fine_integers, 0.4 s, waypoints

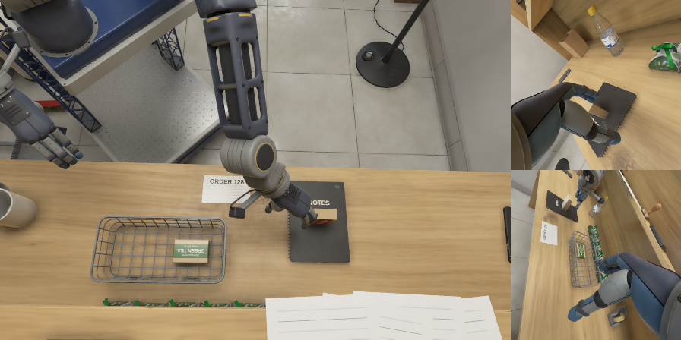R 492 -288 1025, 0 0 -100, 100 0 0, 81, tips 13 -10 103, 18 89 104, 3 90 105, -11 90 102. L 882 -57 891, 6 -11 -99, -90 -44 0, 70, tips 13 2 105, 20 -81 106, 5 -81 105, -9 -34 55. Camera 903 -210 1571, -20 25 -95, 70 72 4
49198,-28820,102503,-22202,-22203,18,8060,1251,-1033,10330,1776,8897,10428,329,8961,10529,-1056,8988,10219,88222,-5703,89075,26060,-16306,1684,7044,1290,213,10454,1998,-8092,10563,532,-8090,10541,-865,-3401,5549

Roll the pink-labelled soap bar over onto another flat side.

49197,-28841,102497,-22209,-22208,11,8060,1251,-1032,10330,1776,8896,10428,329,8961,10529,-1056,8988,10219,93065,2932,89250,27961,-11515,3665,7078,1287,292,10467,2004,-8096,10560,517,-8102,10550,-867,-3400,5559
